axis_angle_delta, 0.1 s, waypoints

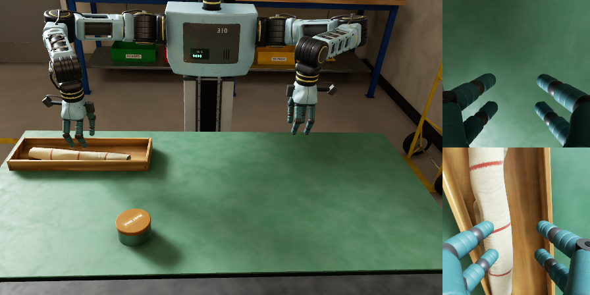R 451 -391 71, -5 0 -100, -99 14 5, 46, tips 19 -32 131, 19 30 131, -19 30 131, -19 -30 131. L 482 249 142, 0 0 -100, 100 -1 0, 44, tips 18 30 131, 19 -30 131, -19 -30 131, -19 31 131. Base. Camera 1448 -42 706, -83 6 -56, 4 100 4

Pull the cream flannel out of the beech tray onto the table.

right position: 0.3 -0.5 0.2; rotation: -0.09 -0.81 -0.59 2.8; gripper: 4.4; thumb: 0.0 0.1 0.0; index: 0.0 0.0 0.0; middle: 0.0 0.1 0.0; ring: 0.0 0.0 0.0
left position: 0.0 0.0 0.0; rotation: 0.19 0.08 0.98 0.6; gripper: 4.4; thumb: 0.0 0.1 0.0; index: 0.0 0.0 0.0; middle: 0.0 0.0 0.0; ring: 0.0 0.0 0.0
base: 0.0 0.0 0.0
